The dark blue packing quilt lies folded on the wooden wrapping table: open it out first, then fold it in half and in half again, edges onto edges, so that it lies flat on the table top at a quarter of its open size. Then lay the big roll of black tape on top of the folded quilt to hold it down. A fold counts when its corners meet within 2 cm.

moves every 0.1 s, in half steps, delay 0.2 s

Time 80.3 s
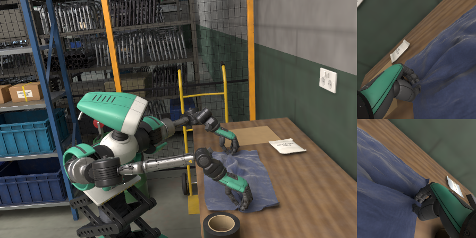C518 R535652476504600500600496491002t517544621i520561624m504560624r488558622l472560609e426613479 L544653579502600499401502511002t518456621i521440624m504438624r487442622l472439609e509631663

R498496494m500496499 L500490500
R494468492500500503500t501515494i500488496r500499500 L498464501501500502500i500511497l500501500
R487436490i499488496m500495499l500499500 L493434501t500486494m500505498
R477416490500502497500t501516493m500495498r500498500 L481418502499502498500
R468416492t501516493m500494498l500498500 L474420500500502497500i499512496r500501499l500501500
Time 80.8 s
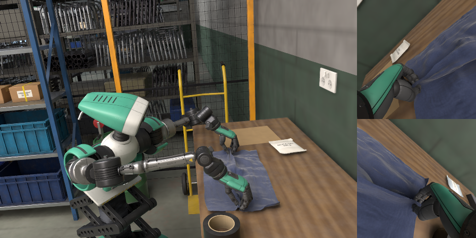C518 R534650476502600500600498491001t517544621i521559625m504560624r488557621l472559609e425612479 L544650579501600500401501511002t518456621i521440624m505439624r487442622l472440609e510631662

R463426492500502497500i500487495e464464493 L471426495500502497500m500505498
R454432491500504497500 L463432489500504497500t500485493r500501500e518476468
R447436491t501517493i500486495r500499500 L456434487r500501500l500501500
R441436494499502498500 L450436489500502497500e496442485
R437444494499502498500 L447442491500502497500e480426501
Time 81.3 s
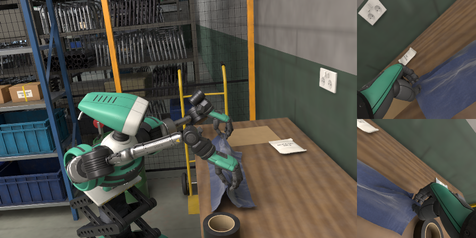C518 R525629473505600500599495489000t517544622i521560625m503559625r488555621l472557609e417603478 L537629578503600500401503513001t518456621i521440625m504440624r487443621l472441609e514625655

R434446494500502497500t501517492i499485495m501494498r500499500l500499500 L443446492e473424504
R434456494502502499500 L442454495500502500500e476440502
R448472496500502500500 L453470496e483460501
R470500498500502503500 L475498497500502500500
R508536501m500493497 L512536498500502503500e509526505
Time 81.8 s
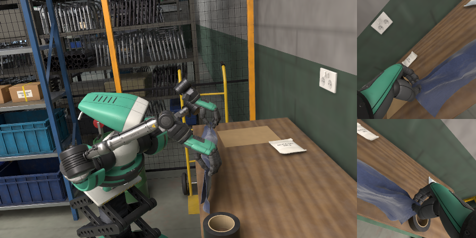C518 R508613472507600500599493487000t517545622i521560626m504559625r488554622l472556609e402598473 L523614576505600500401505515001t518456621i521440625m504440624r487444621l472442609e510608653

R540564501501500504500 L541562503e516554513
R558574505r500499500l500499500 L553572506500500503500
R559568506500498503500 L553568509500500503500
R556564509501498502500 L552562510500498503500
R557562511501498502500 L553560511501498502500
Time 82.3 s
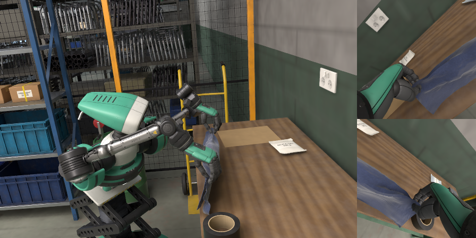C518 R512623472505600500599495486000t517544622i521560626m503558625r488554622l472556609e404600472 L526623576504600500401504516001t518456621i521440625m504440624r487444621l472442609e511614656

R562560510t501518491 L556560512501498502500
R564558510500498503500i499484494 L558558512
R564556510 L560556511498498501500
R562552510 L557550511
R552542507500500500500 L549540510500498500500
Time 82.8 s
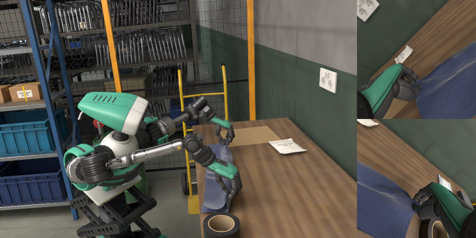C518 R528639474502600501599498488000t517544622i522560626m503558625r488553621l472555609e420608477 L541640579501600500401501514001t518456621i521440625m504440624r487444621l472442609e509624661

R541530506 L537530508
R531520506 L529522505
R522514505 L522514502
R511508501 L512506503
L503502500m500505498
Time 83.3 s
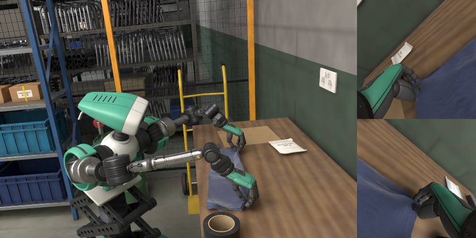C518 R540649476501600501599499489000t518544622i522560626m503558625r488553621l472555609e434615486 L553650581500600500401500513001t518456621i521440625m504440624r487444621l472442609e508628663

hold
hold
R500500500
Rt500517492i498485494
R496502501t499508496i498490496m501497498r500503500l500503500
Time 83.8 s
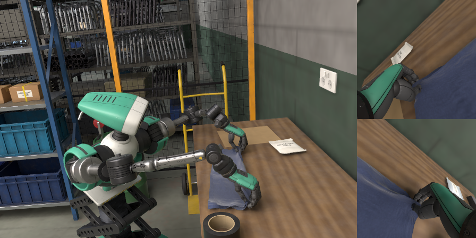C518 R543650476502600501599498489000t518544622i522560626m503558625r488553621l472555609e435616488 L555651581501600500401501513001t518456621i521440625m504440624r487444621l472442609e508628663

R491502502t498496501i499497499m501501500r500507500l500506500e488492489
R490502500t498484502i500505499m500507500r500507499l500512500e488490489
R492500499t498487503i500502500m500503501r500507500l500507500
R493500501t498484501i500508500m500508500r500509500l500508500
R494500502t499495500i500502500m500502500r500505501l500503500
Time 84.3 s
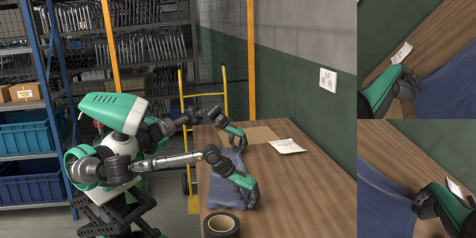C518 R542651477502600501599498489002t517542622i521560625m504559625r488557621l472559609e433615486 L555651581501600500401501513001t518456621i521440625m504440624r487444621l472442609e509628663

R493500501t500493500i500507500m500507500r500508500l500507500
R493500501t500499500i500502500m500502500r500503500l500503500
R493498501t500493500i500507500m500507500r500508500l500507500
R494498502t500497500i500502500m500503500r500503500l500503500
R493498501t500492500i500508500m500508500r500507500l500507500
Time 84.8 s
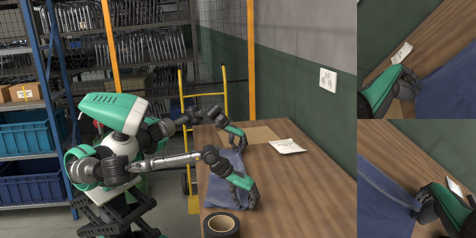C518 R540651477502600501599498488028t515526624i521568625m504568625r488569621l472571609e431614484 L555651581501600500401501513001t518456621i521440625m504440624r487444621l472442609e509628663

R494500499t500494500r500505500l500506500
hold
hold
hold
hold
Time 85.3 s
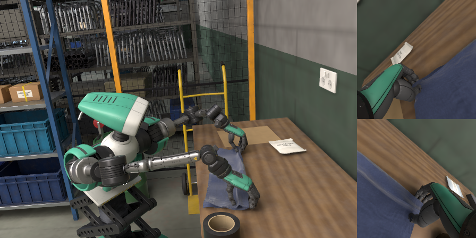C518 R538651477502600501599498488043t515518624i521576625m504576625r487577621l472579609e430613483 L555651581501600500401501513001t518456621i521440625m504440624r487444621l472442609e509628663

R498486501l500499500 L503500500t500486494
R496474501i500499500 L507500499t499493498i499508498m500503499r500498500l500498500
R493464501 L510498500t498510502i500497500m500495500r500491500l500492500
R488462502t500503500i500498500m500498500r500497500l500498500 L510496500t497513503m500497501r500493500l500493500
R479470509499502498500t500505500i500495500m500495500r500495500l501496500 L510496500t497520503i500491501m500492501r500491500l500490500
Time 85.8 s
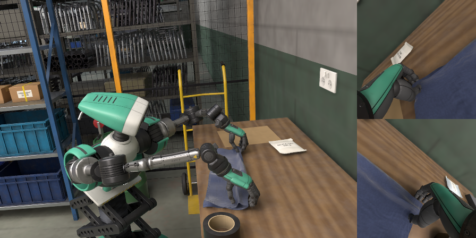C518 R538648477502600501599498489045t515517624i521577625m504577625r487577621l472579609e430613483 L556651581501600500401501513002t518456621i521440625m504440624r487443621l472442609e509628663

R468482515497504497500 L509498498t498511502i500496501m500498501r500498500l500497500
R463490517499506496500t500504500i500496500m500495500r500496500l500496500e453474474 L509498498t500509500i500493500m500494500r500493500l500493500
R462494520499506496500i500499500m500499500l500497500 L509496498t500501500i500499500m500499500r500498500l500499500
R461496521499506496500t501510498i500495499m500498499 L510496500t500505500i500494500m500494500r500493500l500493500
R461498521500506497500t500501500i500499500m500499500 L510498500t500501500i500499500m500498500r500498500l500498500
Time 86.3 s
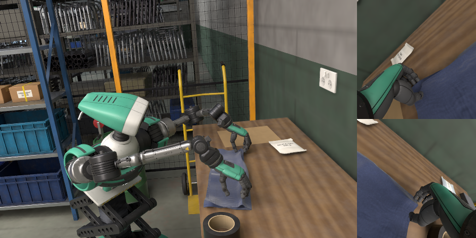C518 R532642480504600500599496486035t515522624i521571625m504572625r487572621l473575609e422607479 L559650580501600500401500513026t515474625i521433626m504433625r487434621l472431609e510627662

R461498519499504498500t501507499i500496500m500497500 L510498500t500506500i500493500m500493500r500493500l501493500
R461498516499504498500t500496501i500501501m500500501 L510496500t500507500i500493500m500493500r500493500l501493500
R460500511e463486489 L516490497
R459502507 L520480497l500497500
R463506502 L519462498
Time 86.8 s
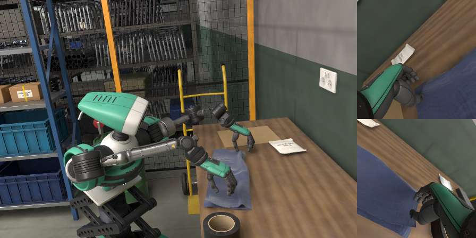C518 R521642485507600498598493481026t516528624i521568625m504569625r488571621l473573609e411603474 L562650580501600500401501513040t515481625i521425626m504425625r487425622l473423609e510627661

R470506498 L512450498e505476483
R483504498 L504464499
L501484502
hold
hold
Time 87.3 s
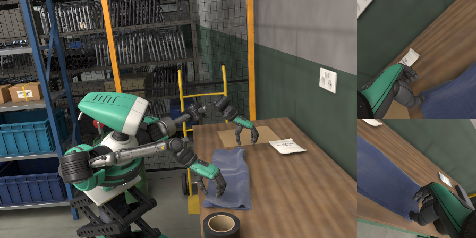C518 R513643485507600498598493481031t515524624i521569626m504570625r488571621l473573609e403602471 L565641579501600500401501513047t515484625i521422626m504422626r487422621l473420609e512623658

R497502490500490500500
R494508479502482499500
R492518478502480499500 L499500498
R496526483499484498500
R498528491
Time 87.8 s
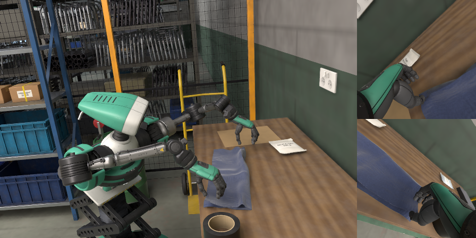C518 R512644483507600499599493487031t515524624i521569626m504570625r488571621l473573609e402604469 L566641580501600500401501513047t515484625i521422626m504422626r487422621l473420609e512623658

R499526498500498500500
R498516501
hold
hold
hold
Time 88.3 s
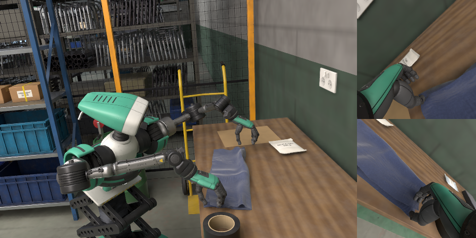C518 R512650481508600499600492495031t515524624i521569626m504570625r488571621l473573609e401609467 L566641579501600500401501513047t515484625i521422626m504422626r487422621l473420609e512623658

hold
R500500500i500501500
R500502500
R500506500
R500506500
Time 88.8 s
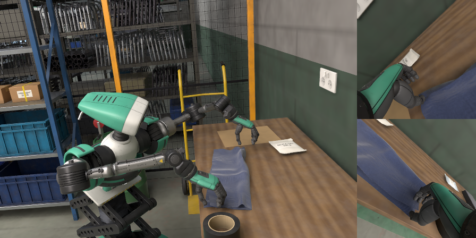C518 R512651481508600499600492495031t515524624i521569626m504570625r488571621l473573609e401609467 L566641579501600500401501513047t515484625i521422626m504422626r487422621l473420609e512623658

R500506500
R498506501
R500508500
hold
hold
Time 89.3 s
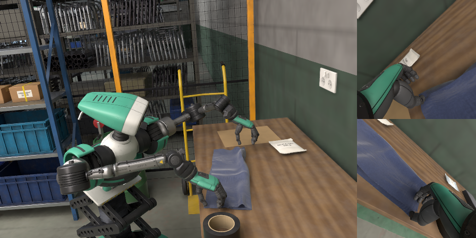C518 R512652481508600499600492495031t515524624i521570626m504570625r488571621l473573609e401609467 L565641580501600500401501513047t515484625i521422626m504422626r487422621l473420609e512623658

R500498500500500503500
R500496500501500504500t500499501
R496496501
R490496503
R491500502
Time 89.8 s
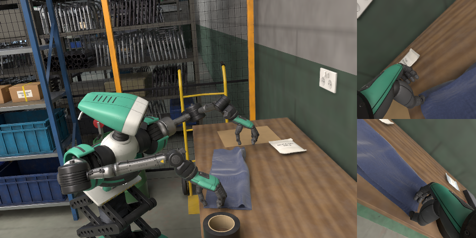C518 R512651481506600499600494494032t515523624i521570626m504570625r488571621l473573609e401609467 L566641579501600500401501513047t515484625i521422626m504422626r487422621l473420609e512623658

R498504501
R500506500
Rt500500499
hold
hold
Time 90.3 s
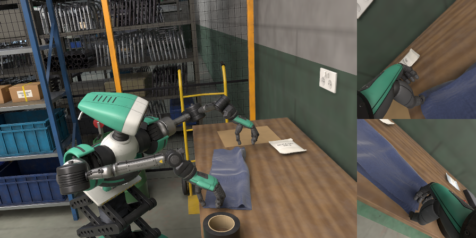C518 R511652481506600500600494495032t515523625i521570626m504570625r488571621l473573609e400609467 L565641580501600500401501513047t515484625i521422626m504422626r487422621l473420609e512623658

hold
hold
Rt500501500
R500504500
R500506500
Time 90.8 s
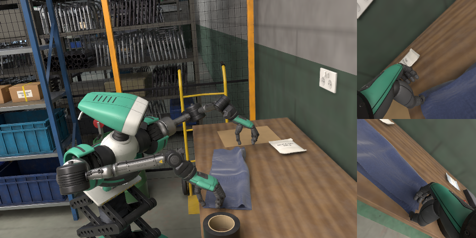C518 R511652481506600500600494495033t515523624i521570626m504570625r488571621l473573609e400609467 L565641580501600500401501513047t515484625i521422626m504422626r487422621l473420609e512623658

Rt501501500i500500499
R500508500
hold
hold
Rt501500501i500501501
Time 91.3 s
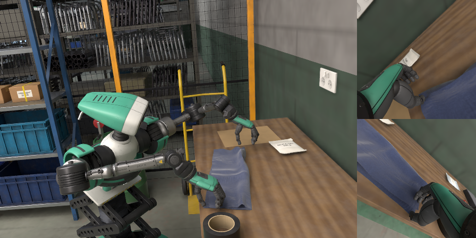C518 R511652481506600500600494494032t515523624i521570625m504570625r488571621l473573609e400609467 L565641580501600500401501513047t515484625i521422626m504422626r487422621l473420609e512623658

Rt501501500r500498500l500498500
R500508500501500502500t501500500r500499500l500499500
R500508500500498503500t500501500i500498500m500499500
R498508501500494503500t501504499m500498499r500495500l500495500
R496508501500492500500t501511498i500494499m500497499
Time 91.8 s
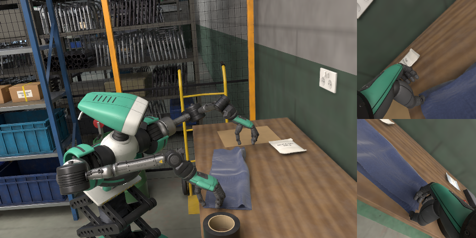C518 R511652481506600500600494495032t515524624i521571625m504570625r488570621l473572609e401609467 L565641580501600500401501513047t515484625i521422626m504422626r487422621l473420609e512623658

R494508502502490499500t502519495i500490497m500495498
R491508502500488500500t502522493i500487496m500494498
R493508501500488500500t502517494i500489497m500494499r500498500l500498500
R494506502500490500500t501510497i500492499m500496500r500497500l500497500
Rm500497500
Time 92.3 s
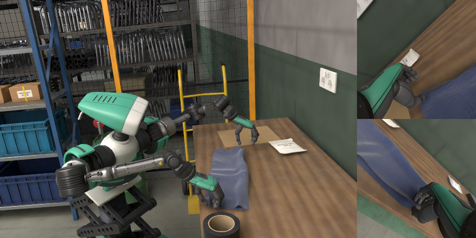C518 R510652482506600500600494502008t516541620i521562623m504565623r488565621l473567609e400611466 L565641580501600500401501513047t515484625i521422626m504422626r487422621l473420609e512623658

Rm500497500r500497500l500497500
Rt500504499r500497500l500496500
Rt500500501i500496500m500498501r500497500
Rt499498501i500498500m500499500
R502508499501504502500t499494502i500501500m500502500r500502500l500502500
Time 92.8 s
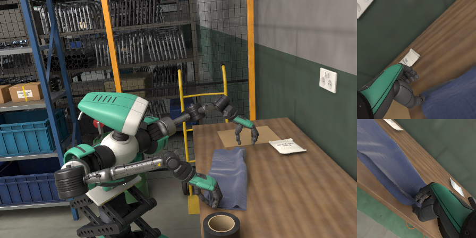C518 R509652482507600500600493506002t517543620i521560624m504561624r488561621l472563609e399612466 L565641580501600500401501513047t515484625i521422626m504422626r487422621l473420609e512623658

R503508497500508503500t499490503i500504501m500504501r500505500l500505500
R506508498500510503500t499483503i500511501m500510501r500509500l500511500
R506506498500512503500t499489502i500508502m500506502r500506500l500506500
R506508498500512503500t500488501i500513501m500511501r500509500l500509500
R506508498500510503500t500493501i500507501m500505501r500503500l500502500
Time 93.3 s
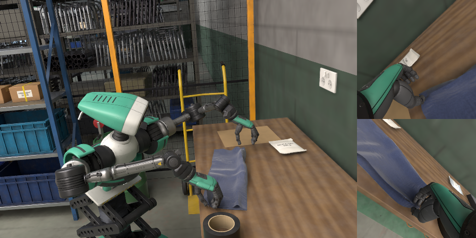C518 R510652482506600500600494502014t515533623i521561624m504563624r488564621l472566610e400611466 L565641580501600500401501513047t515484625i521422626m504422626r487422621l473420609e512623658

R506508498t500488501i500513501m500511501r500507500l500507500
R506508498500502503500t500487500i500513500m500510500r500506500l500506500
Rt500487500i500512500m501510500
R502510499500500503500t500490500i500508500
R499508498t500493500m501502500
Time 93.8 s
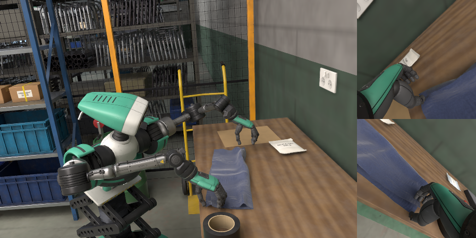C518 R512652481505600500600495495041t515520624i521576625m504577625r488574622l472576610e402610467 L565641580501600500401501513047t515484625i521422626m504422626r487422621l473420609e512623658

Rt500495500i500501500m500499500
Rt500498500i500500501m500497501
Rt500500501i500498500m500496500
Rt500502500i500497500m500495500
Rt500504500i500497500m500494500
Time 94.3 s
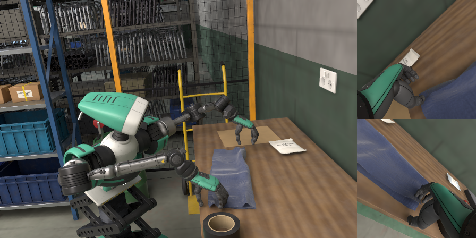C518 R512652481505600500600495495055t515512624i521582625m504582625r487576622l472578610e402610467 L565641580501600500401501513047t515484625i521422626m504422626r487422621l473420609e512623658

Rt500504500i500497500
Rt500505500m500495500
Rt500505500i500498500
Rt500505500m499497500
R500500500500500500500t500502500i500501501m499500500r500502500l500502500
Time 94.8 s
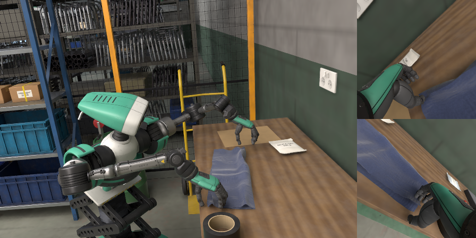C518 R512652481505600500600495495048t515514624i521578625m504577625r487576622l472578610e402610467 L565641580501600500401501513047t515484625i521422626m504422626r487422621l473420609e512623658

R503488500t500498500i500504501m499503500r500504500l500505500
R506472501501500502500t500496500i500505500m500505500r500504500
R522462498500502503500
R545464495500506503500i500501499
R563478496500508503500t500499500
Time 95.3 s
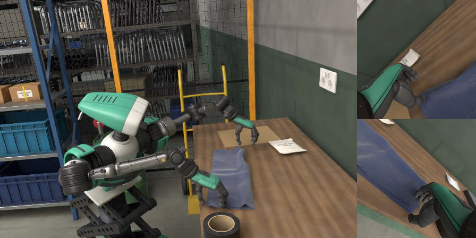C518 R512649481504600500600496495048t515516624i521579626m503578625r487580622l472582610e403609468 L566641579501600500401501513047t515484625i521422626m504422626r487422621l473420609e512623658

R573490495500512503500
R576496493500514503500e578500550
R576498493500512503500e580506559
R562512494500508500500e564512548
R539536497499504498500e539522523
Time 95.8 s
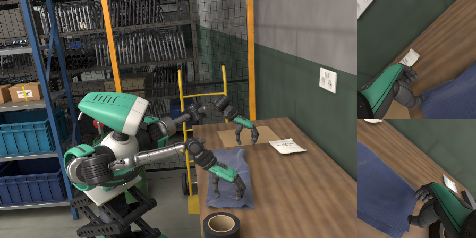C518 R529644480501600500599499486051t515514624i521580625m504580625r487581622l472583610e421608477 L566641579501600500401501513047t515484625i521422626m504422626r487422621l473420609e512623658

R519542498e514518504
R507538499
R504520499
hold
hold
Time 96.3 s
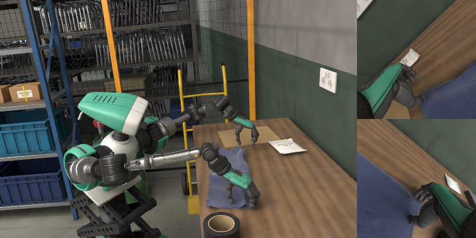C518 R539651479500600500598500482051t515514624i521580625m504580625r487581622l472583610e430612484 L565641579501600500401501513047t515484625i521422626m504422626r487422621l473420609e512623658

hold
Rm501501500
R500500500
hold
Rm500501501
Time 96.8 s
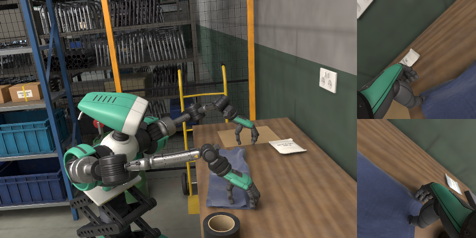C518 R539651479501600500598499482052t515513624i521580625m504580625r487581622l472583610e430613484 L565641580501600500401501513047t515484625i521422626m504422626r487422621l473420609e512623658

hold
hold
R500500500
hold
hold
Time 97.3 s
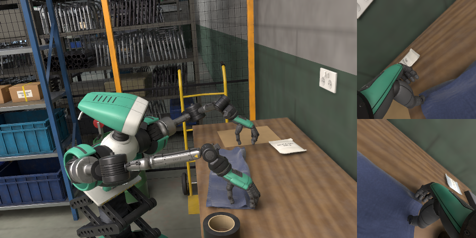C518 R539651479501600500598499482052t515513624i521580625m504580625r487581622l472583610e430613484 L565641580501600500401501513047t515484625i521422626m504422626r487422621l473420609e512623658

hold
R500504500501500502500t501498500i500502500m499503500r500502500l500501500
R500506500t500497500i500503500m499504500r500503500l500502500
R498506501500500503500t500495500i500504500m499507500r500504500l500504500
R496506501t500497500i500502500m500506500r500502500l500502500
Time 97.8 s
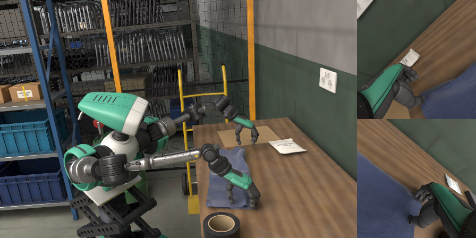C518 R539651479501600500598499482052t515513624i521580625m504580626r487581622l472583610e431613484 L565641580501600500401501513047t515484625i521422626m504422626r487422621l473420609e512623658

R493506501t500492500i500507500m500510500r500505500l501502500
R493506501t500495500i500504501m500507501r500502500l500501500
R493506501t500490499i500508500m500512500r500506500l500504499
R494506502t500493500i500504500m500508501r500502500
R493506501t501489499i500509499m500512500r500507500l500506498
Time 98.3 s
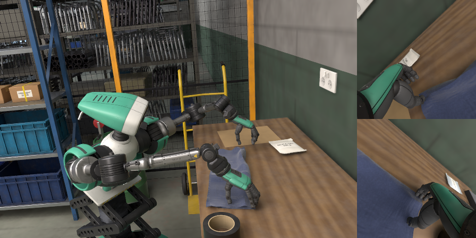C518 R538652479500600500598500482064t515508624i521586625m504587624r487587622l473588610e430612483 L565641580501600500401501513047t515484625i521422626m504422626r487422621l473420609e512623658

R494504499i500506500r500504500
R494504499501500502500t500491499i500506500m501512500r500507500l500506498
R493504501t500498500i500501500
R493504501t500499501i500502500m501509500r500506500l500505498
R493504501t500501501
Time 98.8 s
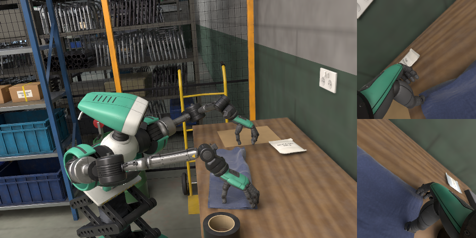C518 R536652479500600500598500482088t516495623i521597625m504599624r487594622l472594607e428612482 L565641580501600500401501513047t515484625i521422626m504422626r487422621l473420609e512623658

Ri500502501m500503501
Rm500501501
Rt500501501i500498501m500501501r500498500l500499500
Rt500506501i500495500m500497500r500496500l500497501
R501500502t500513502i500492501m500494501 Lt500502500i500498500m500498500r500498500l500498500
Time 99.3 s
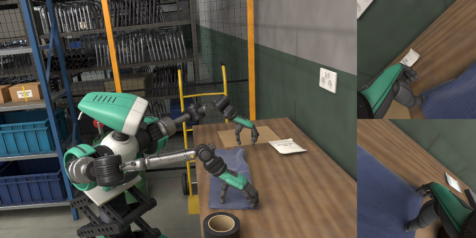C518 R535652480500600500598500482093t515495624i521600626m504606625r487599622l472599605e426611481 L565641580501600500401501513047t515484625i521422626m504422626r487422621l473420609e512623658

R499476508501496502500t500518501i500490501m500493501 L498494491500504500500t500508500i500493500m500492500r500492500l500493500
R497450518500490500500t500511501i500494501m500496501 L495488484500510500500t500513500i500487500m500487500r500487500l500490499
R491446530500480500500t500488498i500507499m500500499r500505500l500504498 L492486473500520500500t500517500i500484500m500484500r500485500l500488498
R486458540500470500500 L487490464500530500500t501514500i500486500m500487500r500488500l500491497
R488476533500472500500i500508499 L489494468500528500500r500492500l500493498
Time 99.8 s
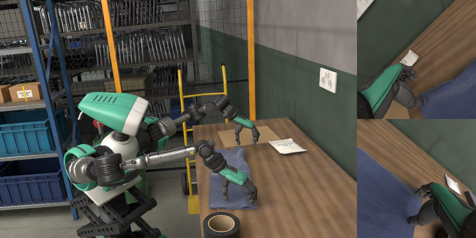C518 R535647481500600500599500486070t515510626i521590627m504599626r487596622l472596606e427610481 L565640578501600500401501517061t514491625i521415626m504415626r487414622l472413609e512622657

R494492515l500501500 Ll500495498
hold
hold
R493494508500490500500 L498498494500510500500
R487490516500478500500 L494496487500522500500
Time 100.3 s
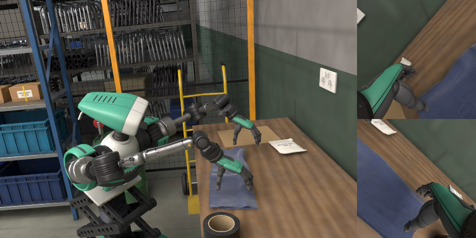C518 R532641488500600500600500503092t515494624i521600626m504601625r487601622l472601604e426609481 L563638572501600500406500533088t515505625i521401626m504402626r487402622l472402606e513621655

R485490523500470500500 L492496481500530500500
R484492528500466500500 L492496478500532500500
R485492530502466499500 L492498473500534500500
R485492530503466500500 L490498472498536501500
R486494534501464502500 L489498470498536501500
